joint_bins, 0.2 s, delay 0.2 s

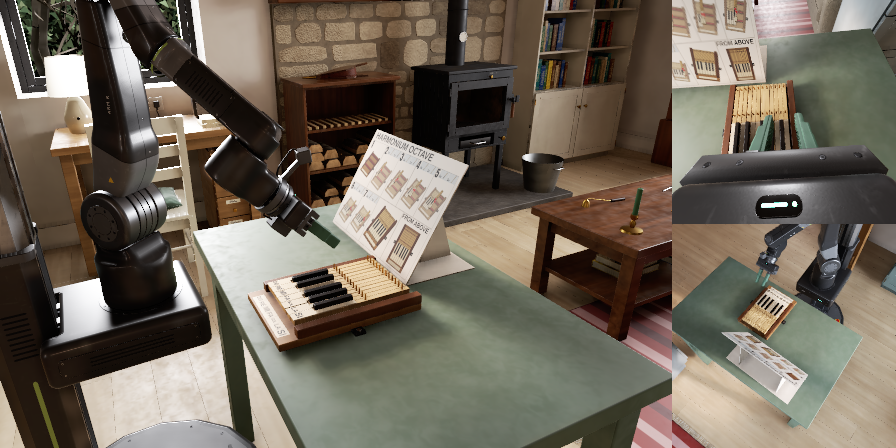R joints 49 15 112 63 35 85, 381 -244 198, 71 -3 -70, -4 -100 1, 30. Torso joints 430. Base. Camera 14 -1006 581, 42 82 -39, 89 -46 -3

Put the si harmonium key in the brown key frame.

done
